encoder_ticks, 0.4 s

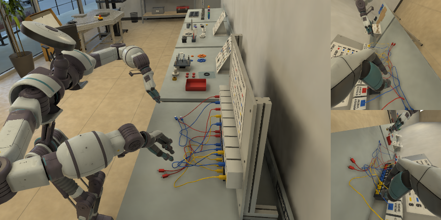R joints 101 77 -81 117 103 -36 -71, 688 -293 1080, 64 4 -77, 1 100 6, 9, tips 21 37 153, 23 79 155, 9 54 93. L joints 85 77 -60 138 77 -54 -23, 550 217 1080, 42 10 -90, -24 97 0, 9, tips 22 -37 153, 23 -78 155, 8 -55 93. Torso joints 482. Base. Camera 836 -1181 1830, -15 85 -50, 99 14 -6
3199,2928,1126,3378,3215,1640,1239,9,21,37,153,23,79,155,9,54,93,3018,2920,1366,3614,2926,1435,1789,9,22,-37,153,23,-78,155,8,-55,93,482,0,0,2048

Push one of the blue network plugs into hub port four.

3196,2927,1124,3376,3216,1642,1237,9,21,37,153,23,79,155,9,55,93,3061,2850,1262,3556,2820,1280,2047,9,22,-37,154,23,-79,155,8,-55,94,483,0,0,2048
